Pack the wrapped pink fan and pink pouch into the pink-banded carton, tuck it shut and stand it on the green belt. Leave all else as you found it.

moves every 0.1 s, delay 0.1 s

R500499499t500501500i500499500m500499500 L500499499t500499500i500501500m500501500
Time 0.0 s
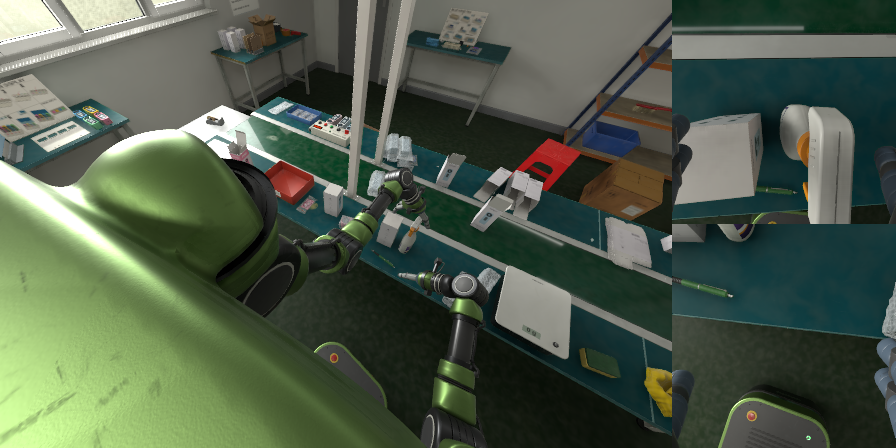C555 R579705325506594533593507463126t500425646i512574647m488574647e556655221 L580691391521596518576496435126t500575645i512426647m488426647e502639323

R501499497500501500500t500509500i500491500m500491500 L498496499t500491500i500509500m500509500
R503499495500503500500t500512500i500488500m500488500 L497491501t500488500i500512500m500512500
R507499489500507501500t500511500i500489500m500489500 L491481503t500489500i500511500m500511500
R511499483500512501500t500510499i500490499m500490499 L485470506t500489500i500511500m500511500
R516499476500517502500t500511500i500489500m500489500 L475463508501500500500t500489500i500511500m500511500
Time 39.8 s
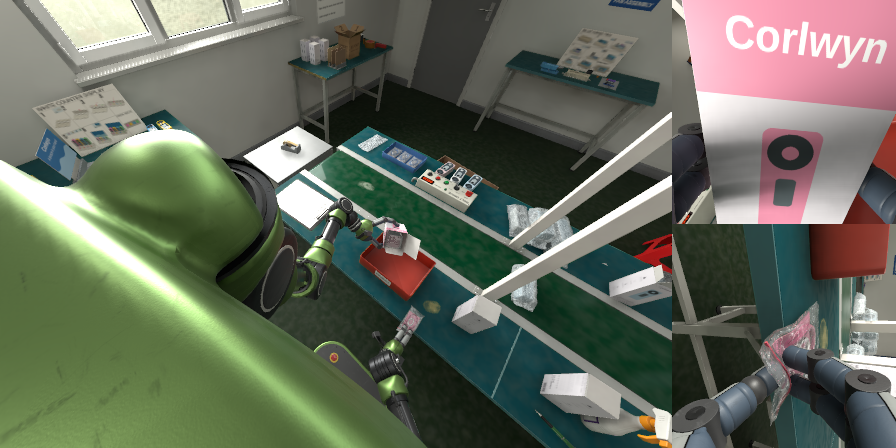C555 R566734288564542564530409530000t500492646i512508648m488508648e551656182 L558692371599510489485574434065t500541645i512459647m488459647e479652309

R488470488 L505492499512495499500
R485462489 L504493499511496499500
R484455493501498499500 L504494499509496499500
R484448502501497497500
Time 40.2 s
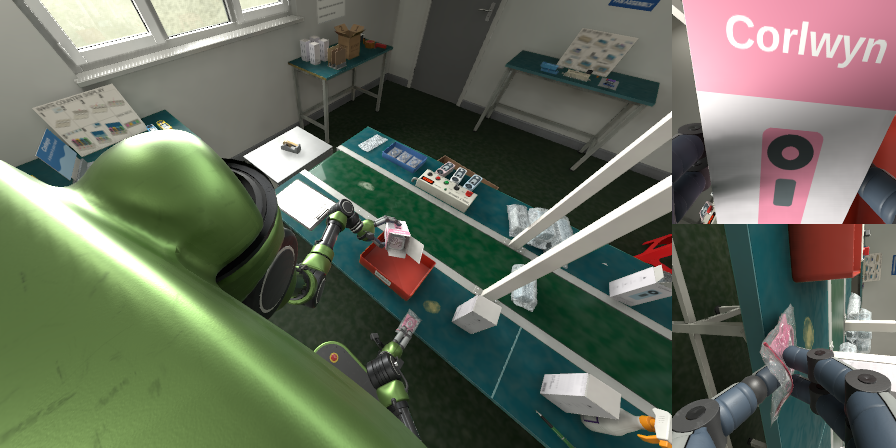C555 R563726285564542564530409530000t500493646i512508648m488508648e554654177 L560690371599510495489581443065t500541645i512459647m488459647e478654304

R485442511501495495500
R485438520501494494500
R485436525502493493500 L499499499501500500500
R486435527502492493500
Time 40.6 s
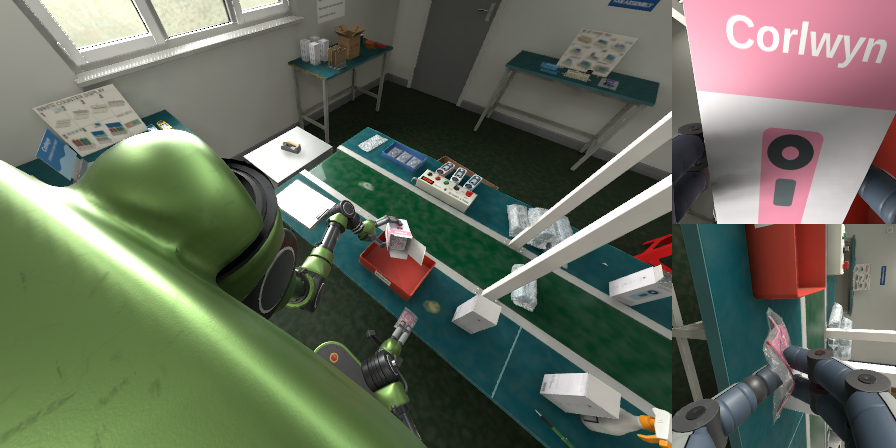C555 R558709288563539567525408530000t500493646i512508648m488508648e556654176 L560689371600509498491584446065t500541645i512459647m488459647e477654302

R486434527502492493500
R486434528502492493500
R486434528502492493500
R486434528502492492500
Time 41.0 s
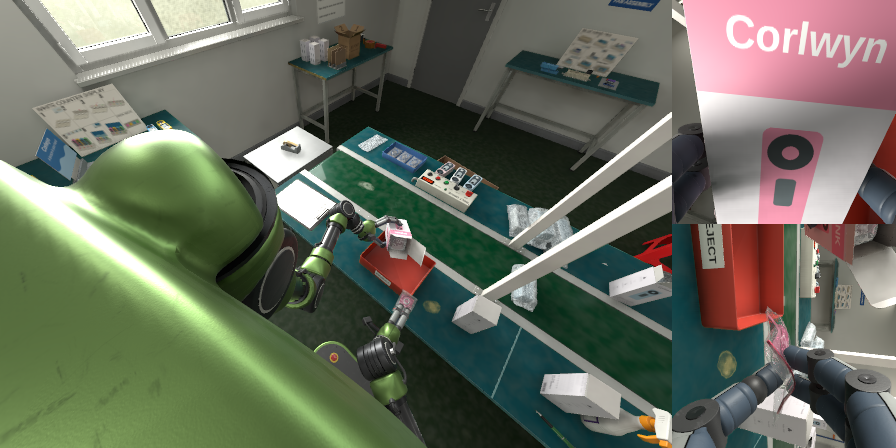C555 R553688297559534573516406531000t500493646i512508648m488508648e555655181 L560689371600510498491584447065t500541645i512459647m488459647e477655302

R486434527502492492500
R486434527502493493500
R486435527502493493500
R488442528502493494500
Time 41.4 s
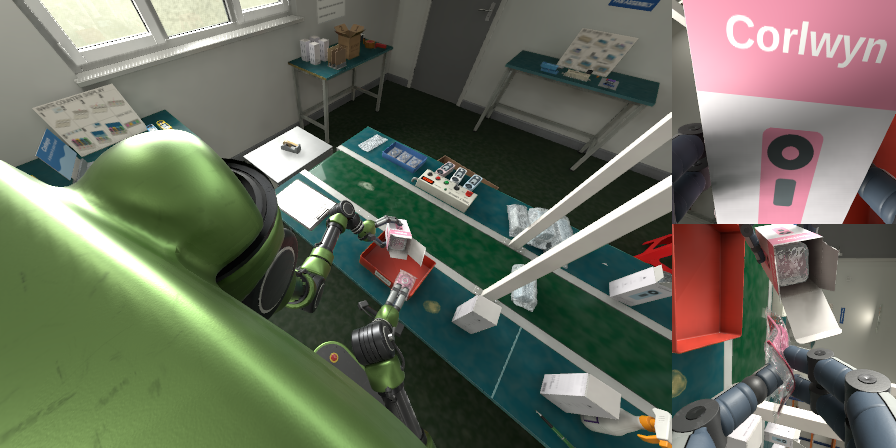C555 R549667306555528579505405530000t500493646i512508648m488508648e552657190 L560689371600510498491584447065t500541645i512459647m488459647e477655301

R491453530502494494500
R495469530502495495500
R498486529
R501498525
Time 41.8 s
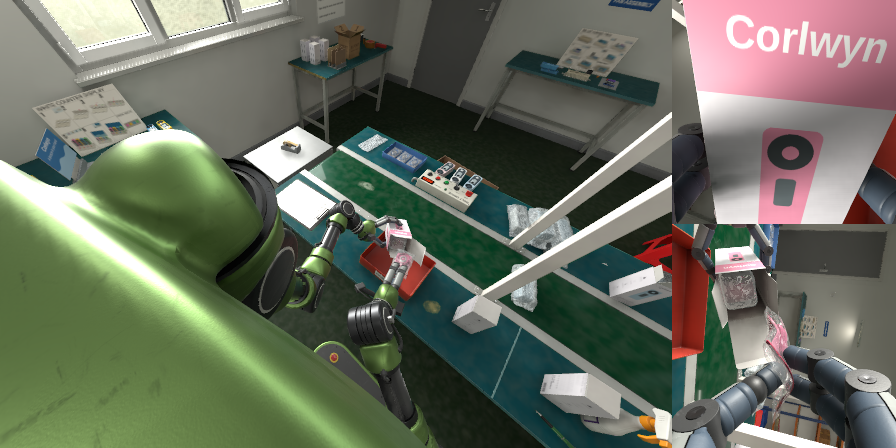C555 R546651316551523583497404528000t500493646i512508648m488508648e547658202 L560689371600510498491584447065t500541645i512459647m488459647e477655301

R502504518
R502504511
hold
hold
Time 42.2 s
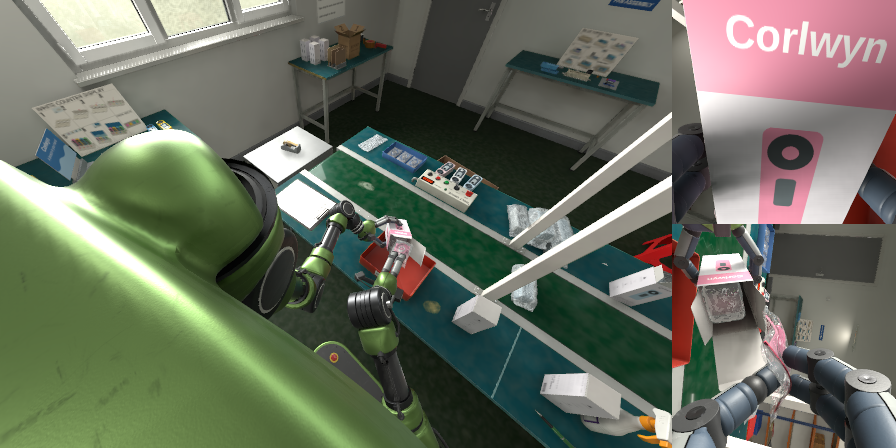C555 R546651323550522584495404528000t500493646i512508648m488508648e545657207 L560689371600510498491584447065t500541645i512459647m488459647e477655301

R500500499
hold
hold
R500502499500500499500
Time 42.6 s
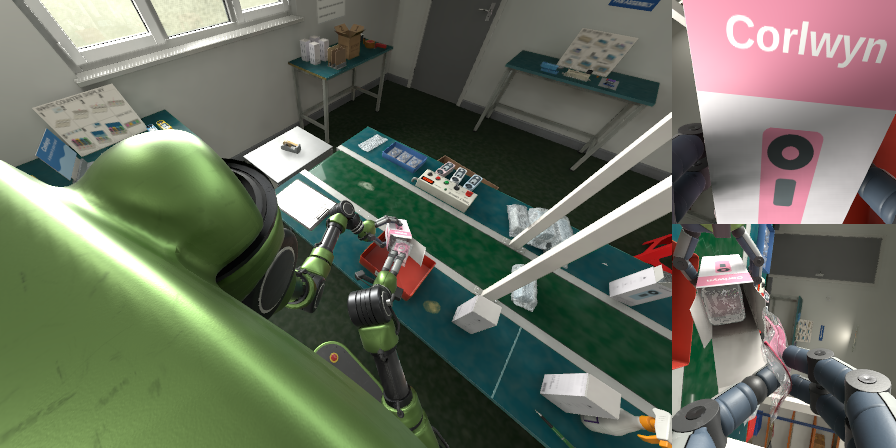C555 R546651324550522584495404528000t500493646i512508648m488508648e545657208 L560689371600510498491584447065t500541645i512459647m488459647e477655301

R500505500499500498500
R501509502498500496500
R501512505498500496500
R502514510499501496500
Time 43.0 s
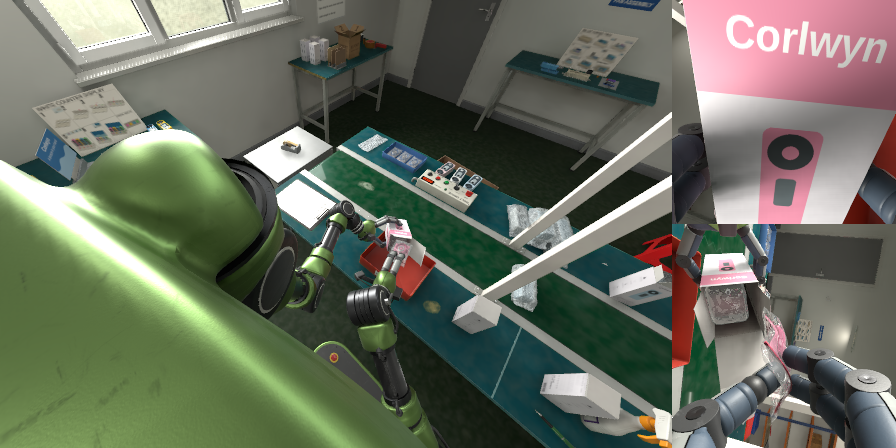C555 R546653324550522584493405529000t500493646i512508648m488508648e544657208 L560689371600510498491584447065t500541645i512459647m488459647e477655301

R503514514
R502512516
R500511516
R496509515
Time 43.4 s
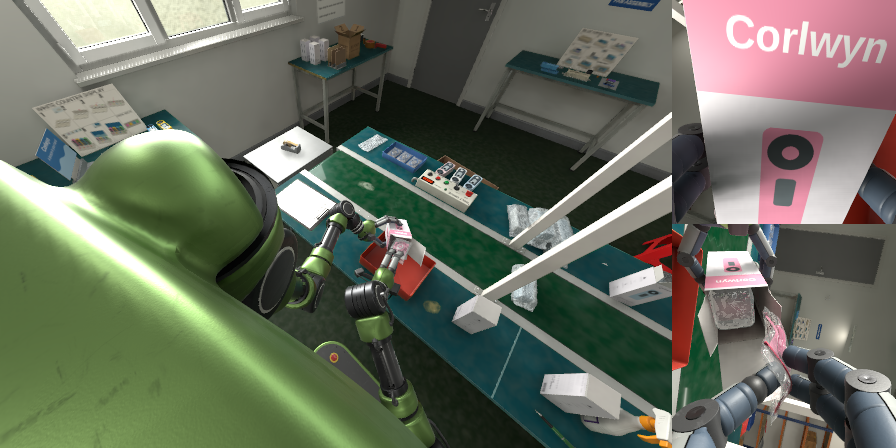C555 R547657329552521583490405530000t500493646i512508648m488508648e544657210 L560689371600510498491584447065t500541645i512459647m488459647e477655301

R495508515500499500500
R497508513501497501500
R501509512502495502500
R508510511504492504500
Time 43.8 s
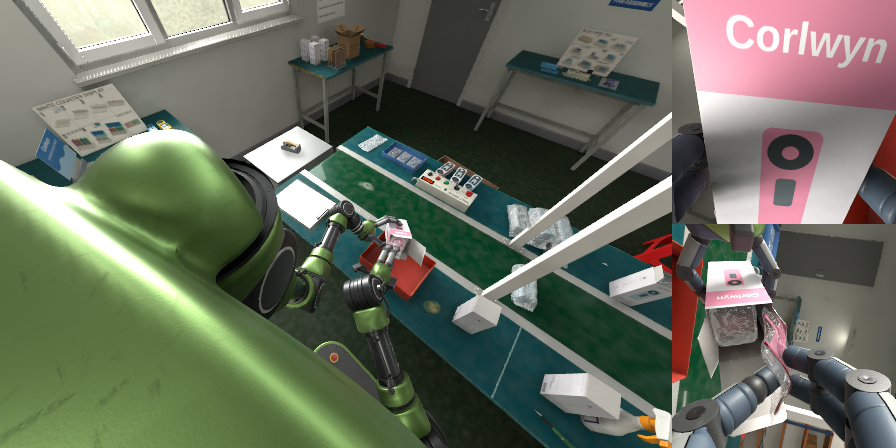C555 R546660334551521584490405529000t500493646i512508648m488508648e543657214 L560689371600510498491584447065t500541645i512459647m488459647e477655301

R514511511506489506500
R518510512507487508500
R520510512508485509500
R520509513507486509500
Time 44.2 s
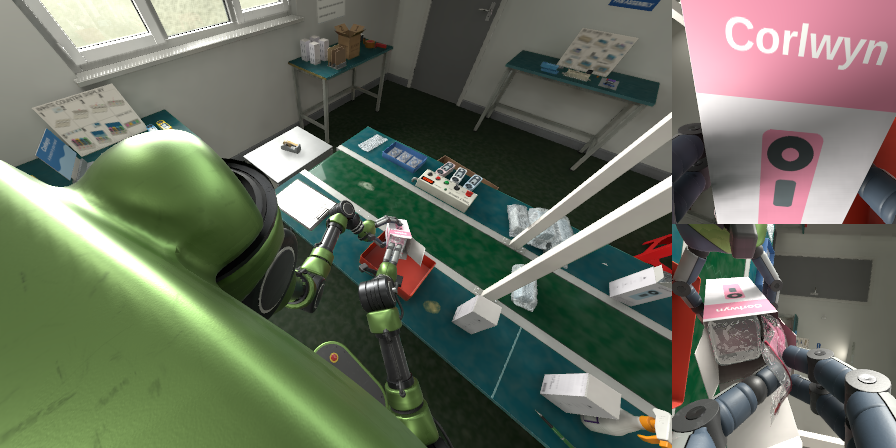C555 R550664339539519590494403523000t500493646i512508648m488508648e545657211 L560689371600510498491584447065t500541645i512459647m488459647e477655301

R518510514505488509500
R515511516503490507500
R512512517501492505500
R509511515500495504500
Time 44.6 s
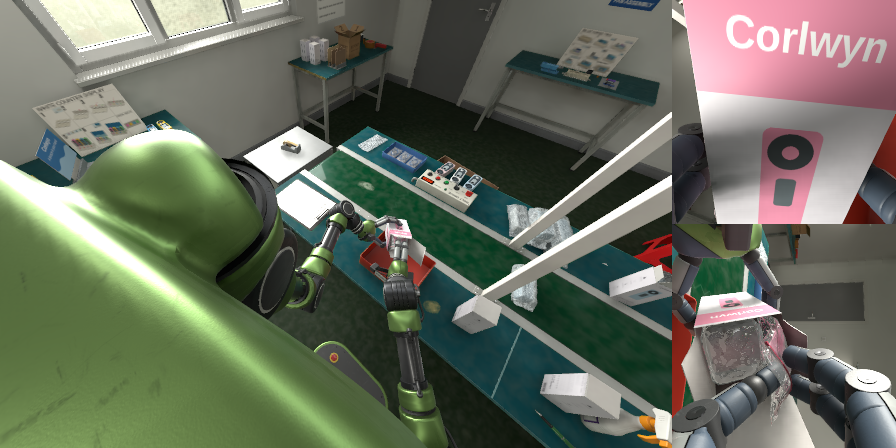C555 R555667343527517595499402517000t500493646i512508648m488508648e546657209 L560689371600510498491584447065t500541645i512459647m488459647e477655301

R507508511500497502500
R504505506
R502502502500499501500
hold
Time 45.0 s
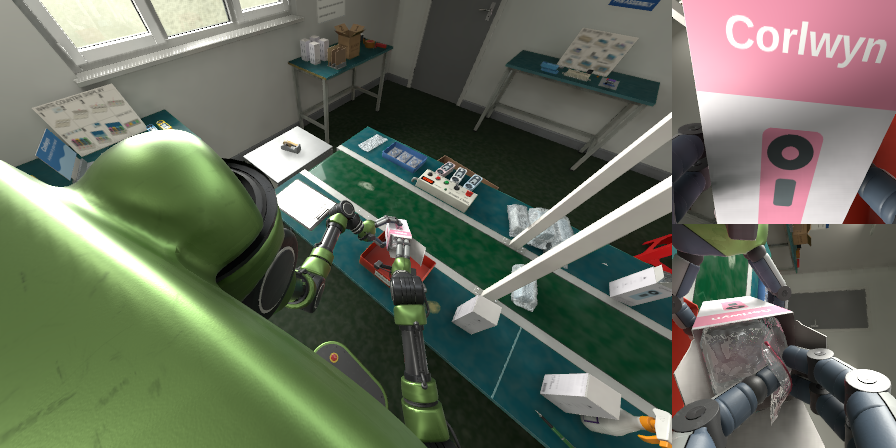C555 R557671348521517596502401517000t500493646i512508648m488508648e547657211 L560689371600510498491584447065t500541645i512459647m488459647e477655301

hold
hold
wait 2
R499500498499500500500t500509496i500491496m500492496
R499500498498500500500t500499498i500500498m500500498
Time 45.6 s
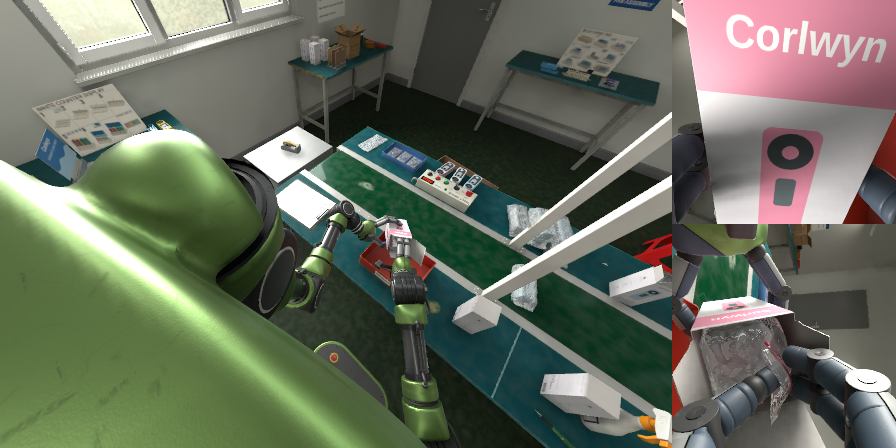C555 R557671348521517596502402517000t500493646i512508648m488508648e547657212 L560689371600510498491584447065t500541645i512459647m488459647e477655301

R499501498495500501500t500489499i500510498m500510499
R500501497492500501500t500486499i500513498m500513499
R500501497490500502500t500486500i500513499m500513500
R500502496489500502500t500493500i500507500m500507500
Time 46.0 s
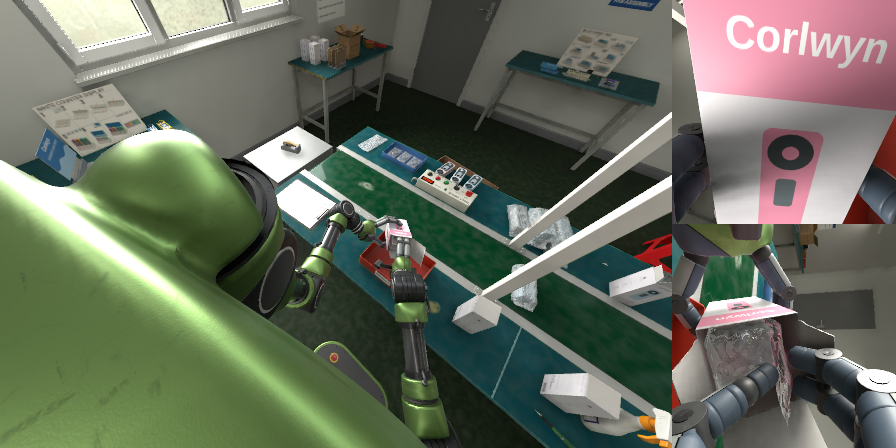C555 R557671348521522595503402522012t500485645i512514646m488514646e547657213 L560689371600510498491584447065t500541645i512459647m488459647e477655301

R499501496490500502500
R499499494491500501500
R498496491
R498492487
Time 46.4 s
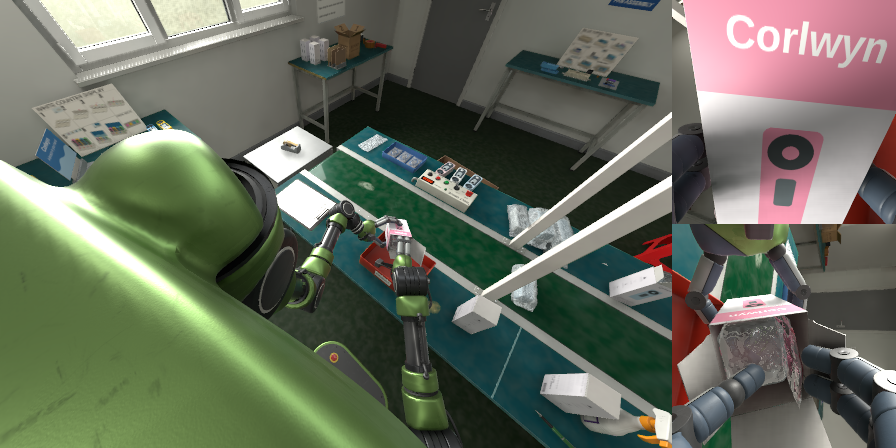C555 R557672347520533592505406533026t500478645i512521646m488521647e547656217 L560689371600510498491584447065t500541645i512459647m488459647e477655301

R499488481498499500500 L501499495499500500500
R501486475498498498500 L503499491498499500500
R505485467495496495500 L507500481496498500500
R511486461493494492500 L510500471494496499500
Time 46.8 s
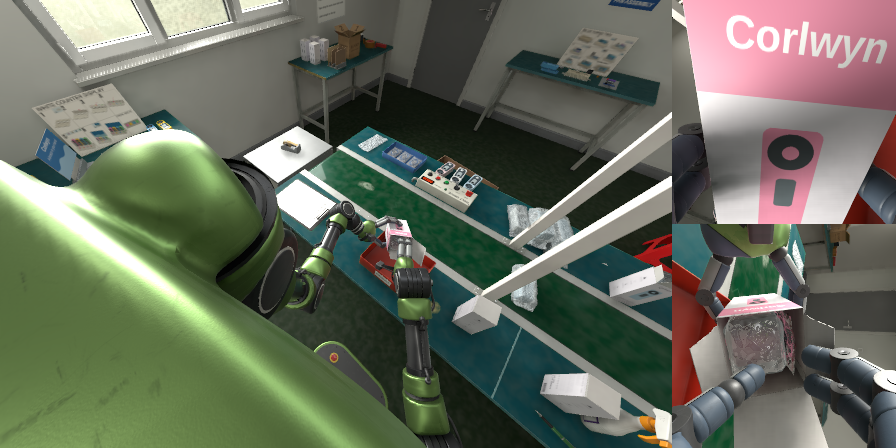C555 R557669342519536591504407536026t500478645i512521646m488521647e547657214 L561690370600510498491584446065t500541645i512459647m488459647e477655300

R517487455490492488500 L514502459492495499500
R522489451488490486500 L517502449490494498500
R524490448486489484500 L519503444489494498500
R525490448485488484500 L520503443489494498500
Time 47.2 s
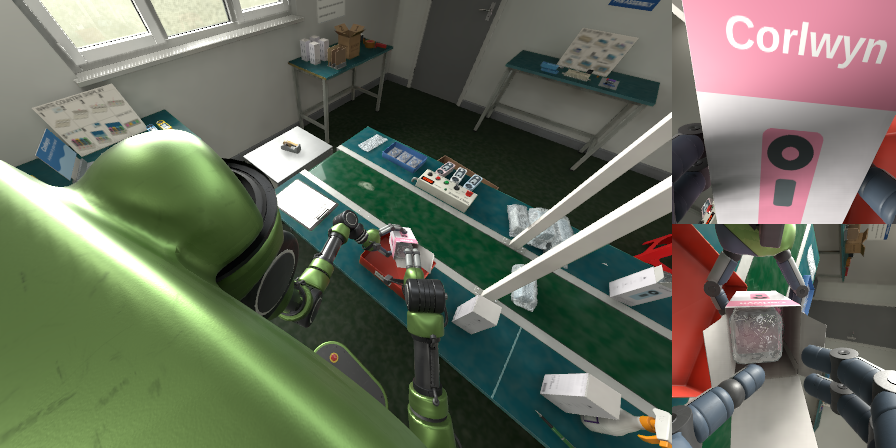C555 R561665329516543589491411544026t500478645i512521646m488521647e547657207 L564690359600509502494579440065t500541645i512459647m488459647e475657291

R525490450485488484500 L519503445489494498500
R524491453485487484500 L518503447488494498500
R523491458486486483500 L516503451488493498500
R521492462486486483500 L515503454488493498500
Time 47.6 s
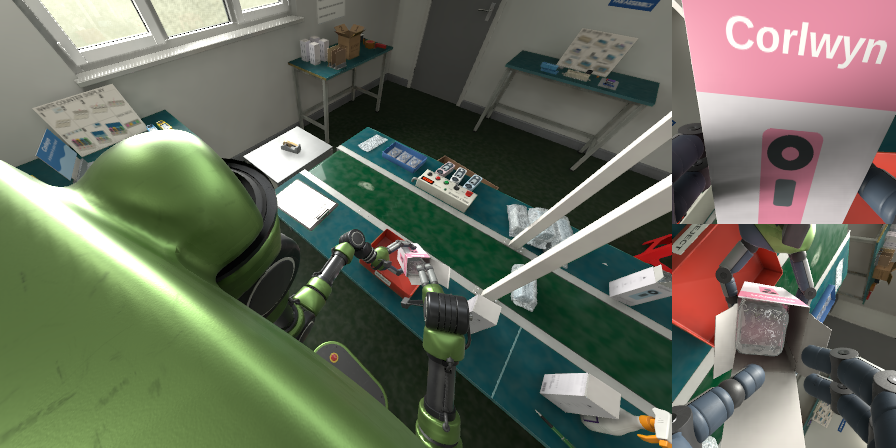C555 R568663315513553584472421554026t500478645i512521646m488521647e547658200 L570691344599508507499573431065t500541645i512459647m488459647e469658279

R520492466486485484500 L514504457488493498500
R519492468487485484500 L514503458488494498500
R519492470487485485500 L513504460488494498500
R518492472487485485500 L512504461489494498500
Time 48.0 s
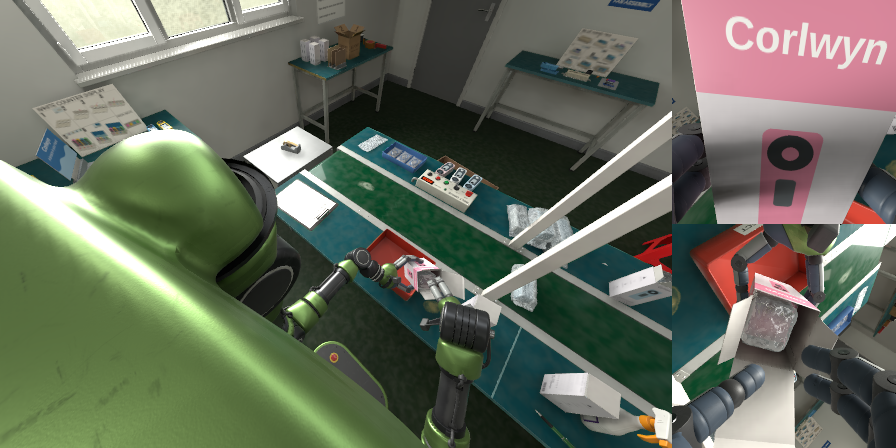C555 R575660302510564576448439559026t500478645i512521646m488521647e546658197 L576693329599507515507561421065t500541645i512459647m488459647e463657272

R517493475487484485500 L511504464489494498500
R515494478487484485500 L511504466489493498500
R514496482487483486500 L509505470488493498500
R513497486488482486500 L508506472488493498500
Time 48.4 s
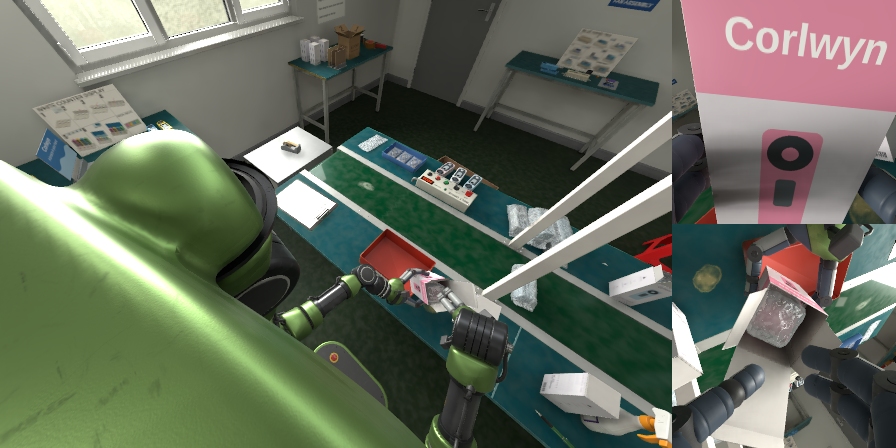C555 R581658294509573568429457556026t500478645i512521646m488521647e546658196 L580694317597508521514551415065t500541645i512459647m488459647e457657270

R512498488488482487500 L507507475488494498500
R511499490488482487500 L507508475488494498500
R510499491488482487500 L507508477488494498500
R509500493489481487500 L507508478488494498500
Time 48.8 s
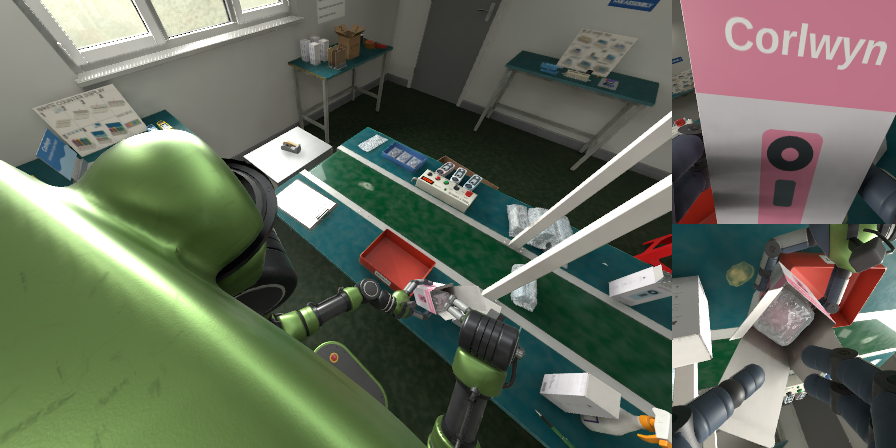C555 R585658289507581559414475544026t500478645i512521646m488521647e546658196 L582697309596509527522539410065t500541645i512459647m488459647e454656271

R509501495489480488500 L506508480489494498500
R508503498489480488500 L505509482489494498500
R507504500489480489500 L504510485489493499500
R505506503489480489500 L503511487488493498500
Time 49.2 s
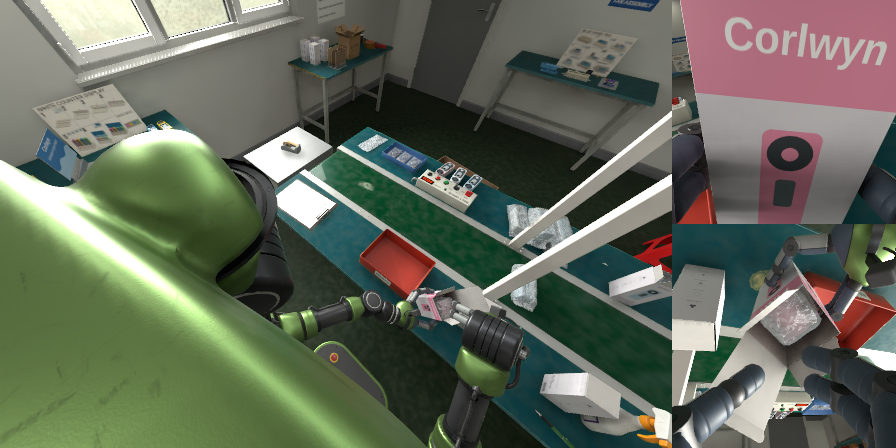C555 R588659288507587549404492527026t500478645i512521646m488521647e546658197 L585700303594511533529527408065t500541645i512459647m488459647e452656273

R505508505489480490500 L503512488488494498500
R504511506489480490500 L502515489488494498500
R503515508490479491500 L502518491489494498500
R502518509490479491500 L501521493489494499500
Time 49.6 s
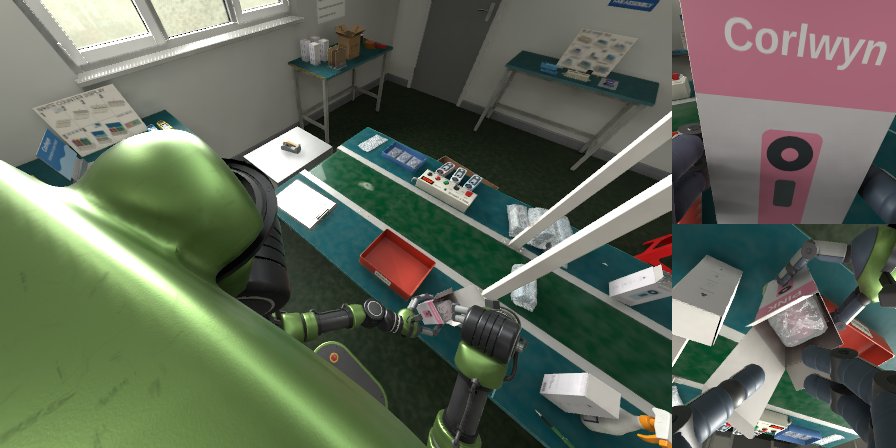C555 R590661289507592540400505505026t500478645i512521646m488521647e546658199 L586704299591514538536514408065t500541645i512459647m488459647e453656275

R501521509491479492500 L501522495490494499500
R501522507492480493500 L500523496491495499500
R501522504495481493500 L500523497493496499500
R501522501497482494500 L499522498
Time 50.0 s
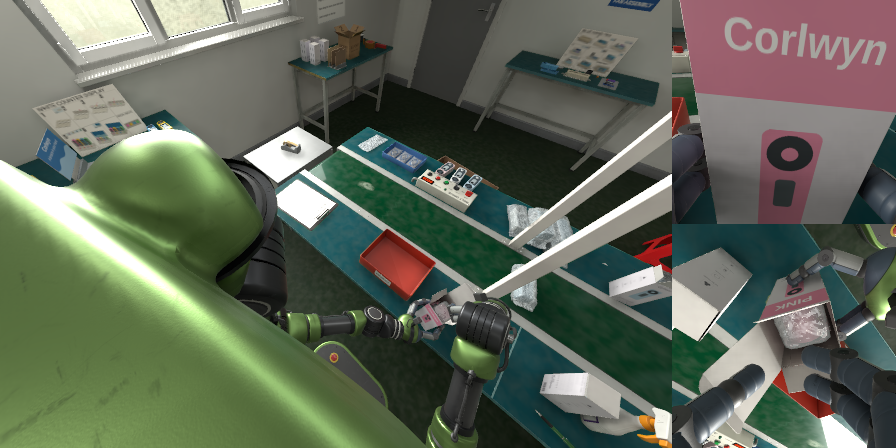C555 R591668292507595531403513481026t500478645i512521646m488521647e546658199 L586711297589518542542503409065t500541645i512459647m488459647e456657277

R501521499499484494500 L500519498
R501519498500486495500 L499517499499499500500
R501515498501489496500 L499513499
R500510498 L500509499
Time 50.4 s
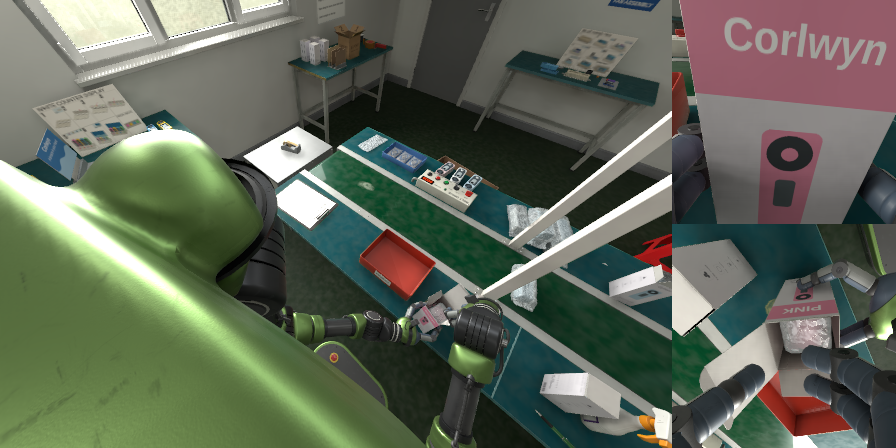C555 R591675292507595529409519463026t500478645i512521646m488521647e544657194 L586718297588519543544499410065t500541645i512459647m488459647e460657278

R500506498501496499500
L499502499
hold
hold
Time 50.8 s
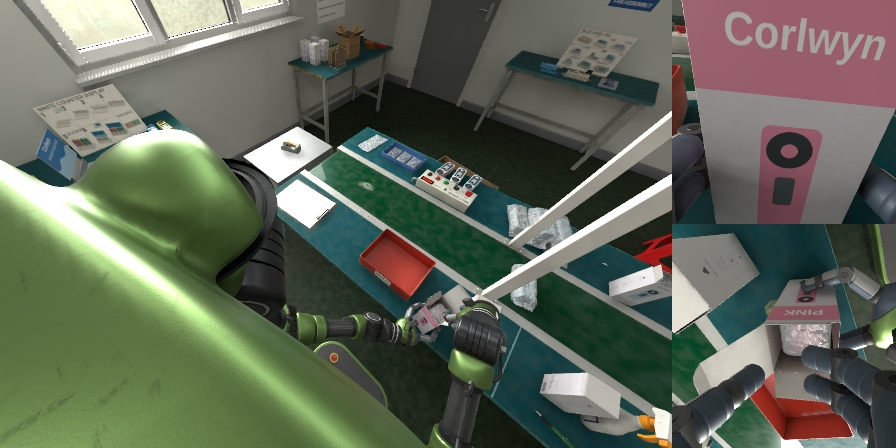C555 R592678292507595531412521457026t500478645i512521646m488521647e543657191 L587720297588519544545499411065t500541645i512459647m488458647e462657278

hold
R503501491
R508503482
R514507471
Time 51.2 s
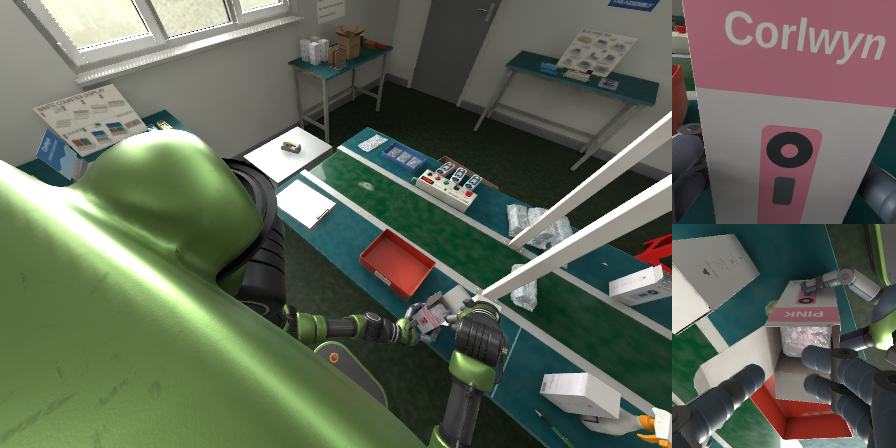C555 R592678291507595531412521457026t500478645i512521646m488521647e543657191 L587720297588519544545499411065t500541645i512459647m488458647e462657278

R517512467
R513521473
R507527485
R497523503
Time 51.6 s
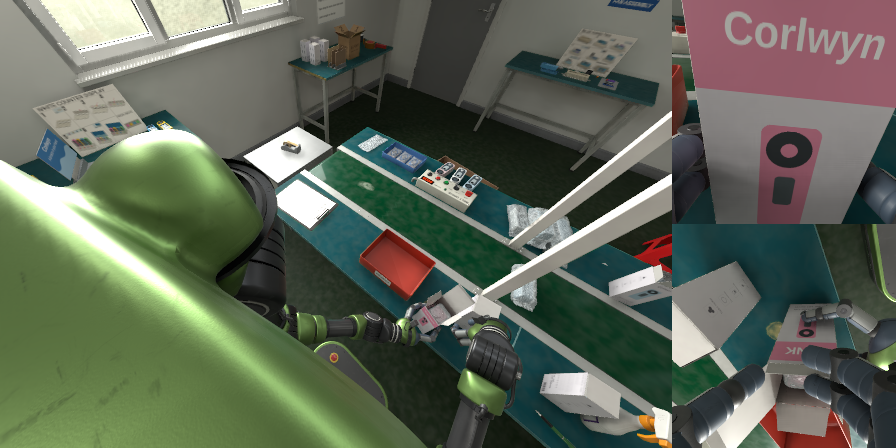C555 R597682282507595531412521457026t500478645i512521646m488521647e538656185 L587720297588519544545499411065t500541645i512459647m488458647e462657278

R490514518
R484503530
R482498534
R482498534
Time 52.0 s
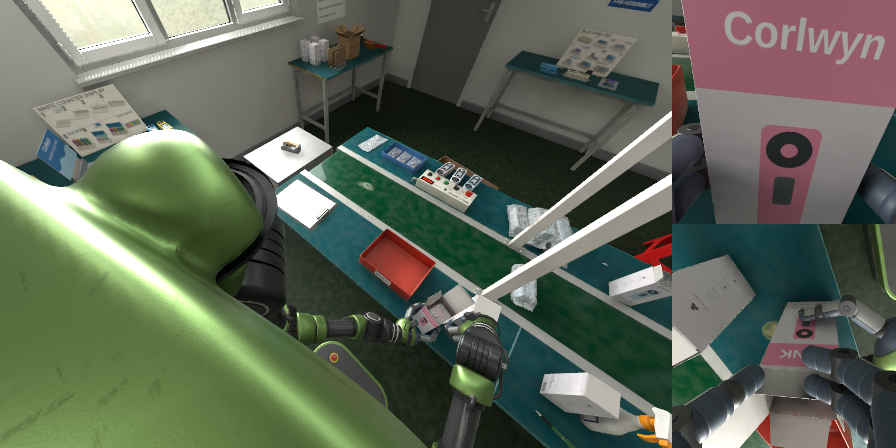C555 R595687287507595531412521457026t500478645i512521646m488521647e539656185 L587720297588519544545499411065t500541645i512459647m488458647e462657278

R484502529
R488507522
R492511515
R495510508
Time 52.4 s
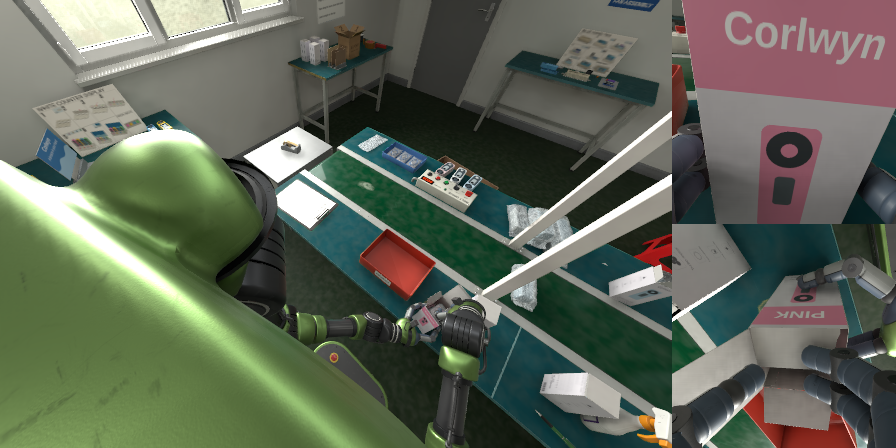C555 R590688296508595531412521457026t500478645i512521646m488521647e544657191 L587720297588519544545499411065t500541645i512459647m488458647e462657278

hold
R499497501
R499487501
R498476503
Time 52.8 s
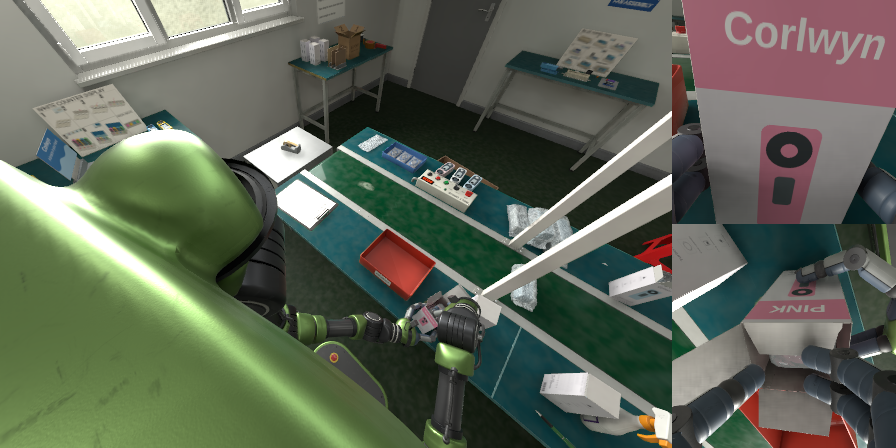C555 R589690298507595531412521457026t500478645i512521646m488521647e544657192 L587720297588519544545499411065t500541645i512459647m488458647e462657278

R495469507
R489472518
R483480530
R478490541
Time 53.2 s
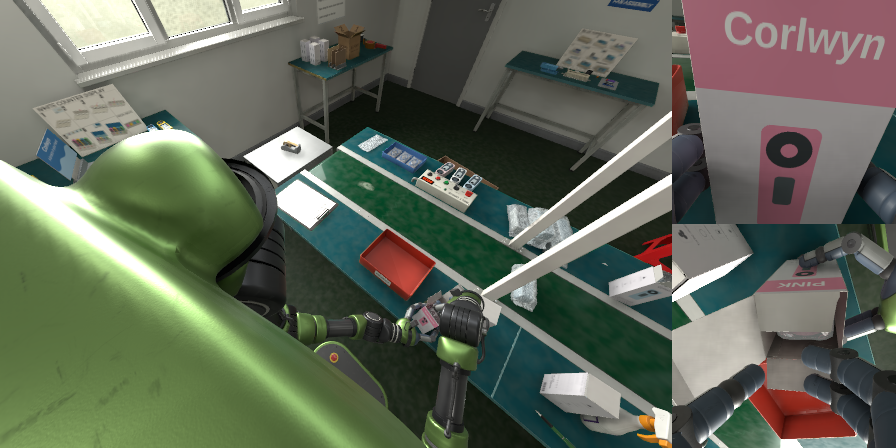C555 R587681301507595531412521457026t500478645i512521646m488521647e546658196 L587720297588519544545499411065t500541645i512459647m488458647e462657278

R476498545
R480510539
R485520527
R495522509
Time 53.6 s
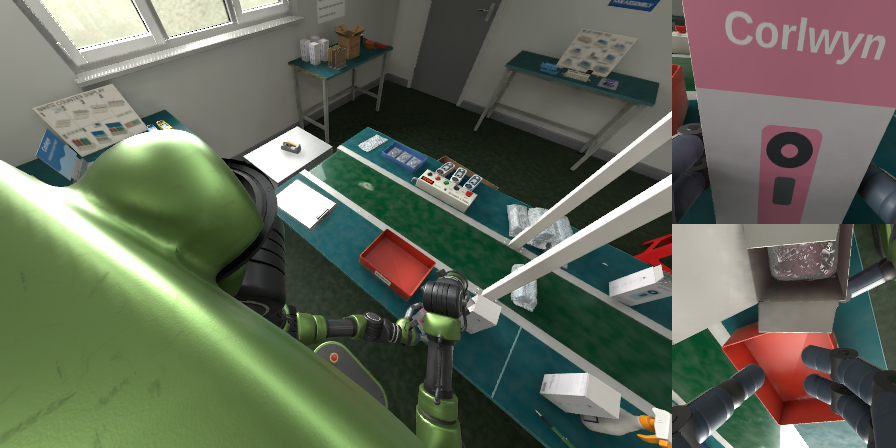C555 R581681314508595531412521457026t500478645i512521646m488521647e548657207 L587720297588519544545499411065t500541645i512459647m488458647e462657278

R502518493
R510509479
R514502471
R514501469
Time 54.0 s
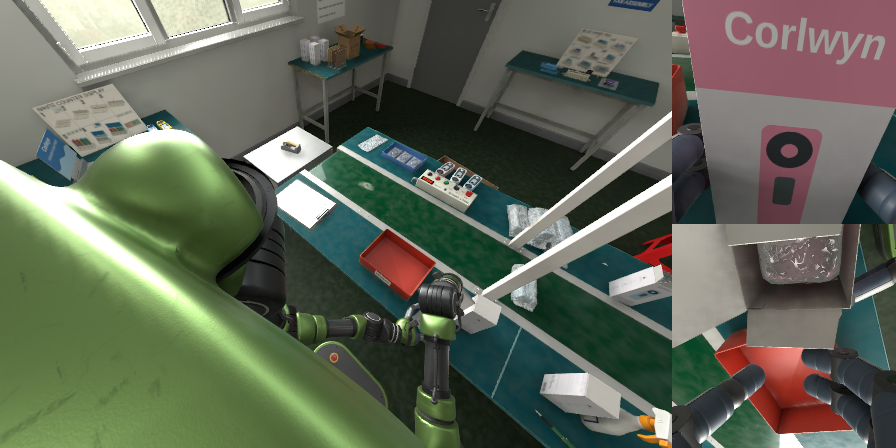C555 R582687313507595531412521457026t500478645i512521646m488521647e548658206 L587720297588519544545499411065t500541645i512459647m488458647e462657278

R513504472
R509508479
R506511486
R503509492
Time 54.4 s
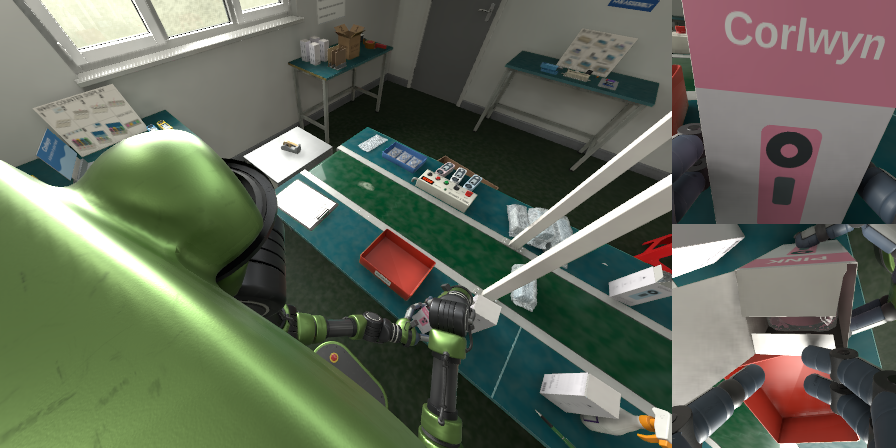C555 R586688305507595531412521457026t500478645i512521646m488521647e547658199 L587720297588519544545499411065t500541645i512459647m488458647e462657278

hold
R501494498
R500484497
R502471496497500499500
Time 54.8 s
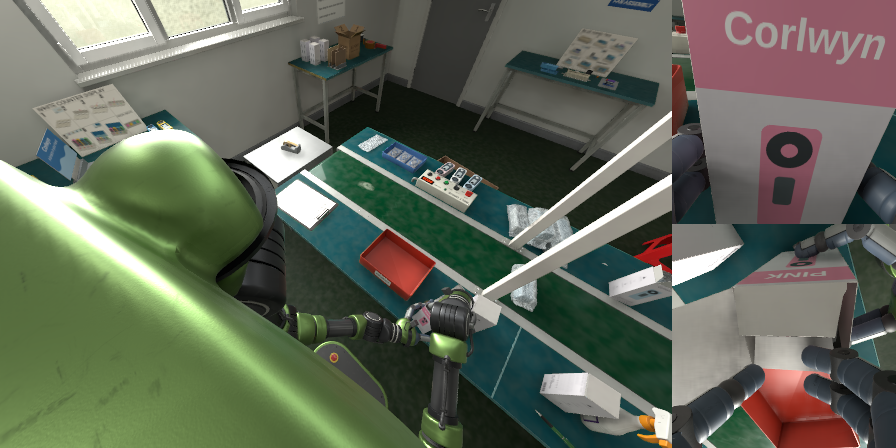C555 R586689303507595531412521457026t500478645i512521646m488521647e546658197 L587720297588519544545499411065t500541645i512459647m488458647e462657278

R505462494493501497500
R509455493487502495500
R512452493483503494500
R518456498483503496500
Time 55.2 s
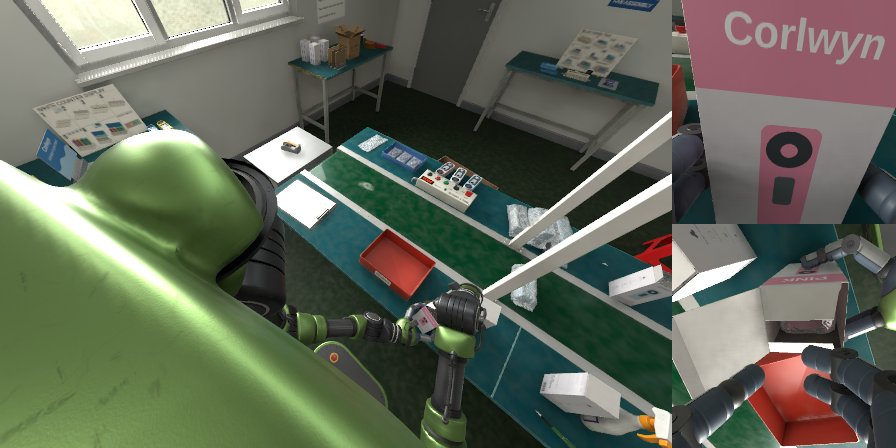C555 R589678301511597523412520456026t500478645i512521646m488521647e547658201 L587720297588519544545499411065t500541645i512459647m488458647e462657278

R525465504485503499500
R532480510489502502500
R535495514493501505500
R532510514495500506500
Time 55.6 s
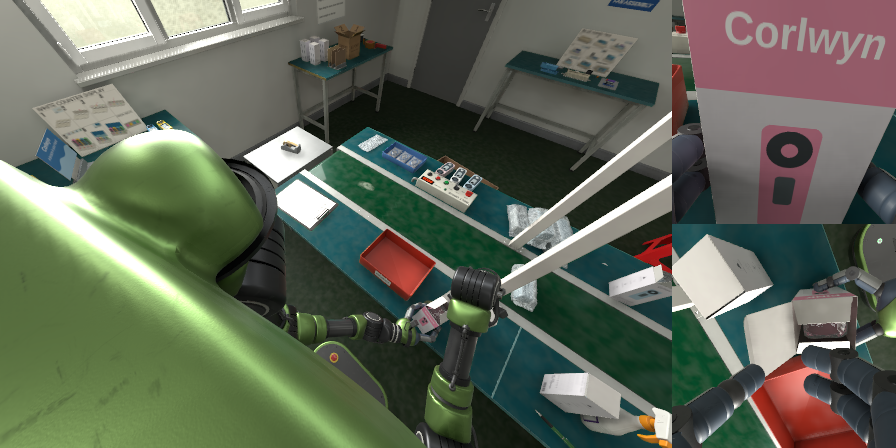C555 R597668302512599507411514456026t500478645i512521646m488521647e552656216 L587720297588519544545499411065t500541645i512459647m488458647e462657278

R525520511496500506500
R512525505
R501526500
R491525495501500499500
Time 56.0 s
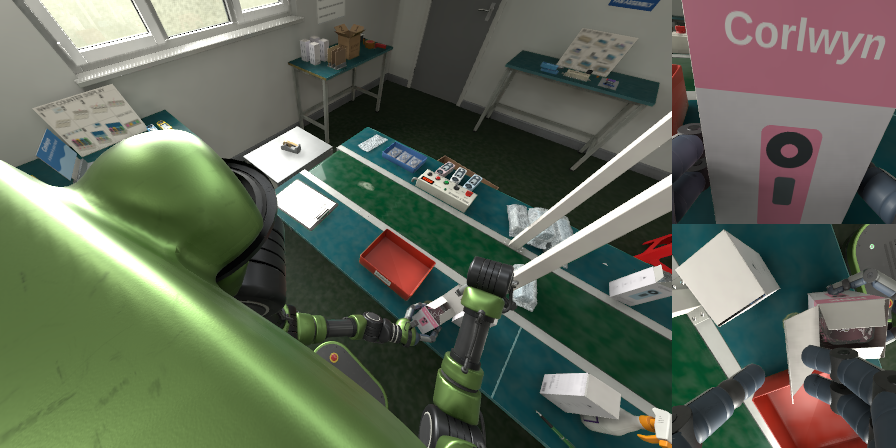C555 R604673306506600503411506456026t500478645i512521646m488521647e556655223 L586720297588519544545499411065t500541645i512459647m488458647e461657278

R484523492503500496500
R478520489505500492500
R474518486506500488500
R474517486507500486500
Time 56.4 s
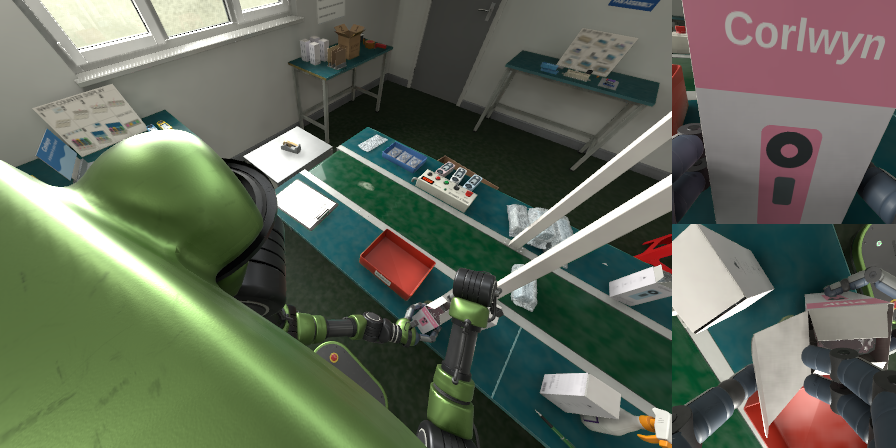C555 R599681303511599505411512456026t500478645i512521646m488521647e553656217 L586720297588519544545499411065t500541645i512459647m488458647e462657278

R477517488507500486500
R481516490507500487500
R484516492506500489500
R486512492505500491500
